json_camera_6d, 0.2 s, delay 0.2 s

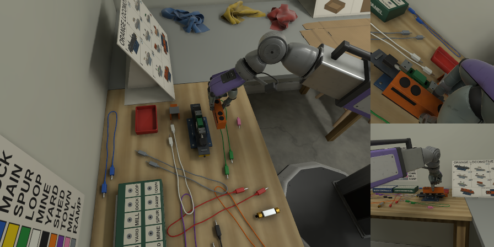R 105 -53 675, -1 56 83, -99 10 -8, 1, tips 15 33 121, 15 67 123, 7 32 70, -8 28 64, -17 31 57. Base. Camera 625, 0 -56 -83
{"arm": {"position": [0.105, -0.053, 0.675], "rotation": [0.126, 0.824, -0.553, -0.992, 0.099, -0.078], "gripper": 0.001, "thumb": [0.015, 0.033, 0.121], "index": [0.015, 0.067, 0.123], "middle": [0.007, 0.032, 0.070], "ring": [-0.008, 0.028, 0.064], "little": [-0.017, 0.031, 0.057]}, "base": [0.000, 0.000, 0.000]}

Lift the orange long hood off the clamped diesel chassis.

{"arm": {"position": [0.166, -0.099, 0.739], "rotation": [0.125, 0.825, -0.551, -0.992, 0.102, -0.073], "gripper": 0.000, "thumb": [0.021, 0.069, 0.102], "index": [0.023, 0.029, 0.107], "middle": [0.007, 0.032, 0.071], "ring": [-0.008, 0.029, 0.063], "little": [-0.016, 0.031, 0.057]}, "base": [0.000, 0.000, 0.000]}
